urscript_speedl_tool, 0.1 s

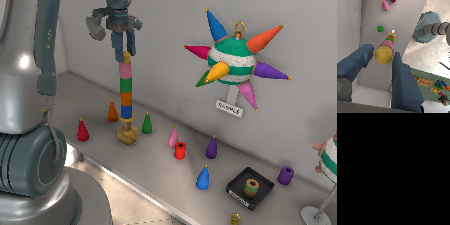R -152 388 894, 0 100 1, -56 1 -83, 50. Base. Camera 799, 4 57 82, 100 -7 0

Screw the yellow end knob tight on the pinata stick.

speedl(in_tool([0.047, -0.008, 0.001, 0.01, 0.02, -2.01]), a=5)
rq_move(115)
set_base([0.000, 0.000, 0.00])
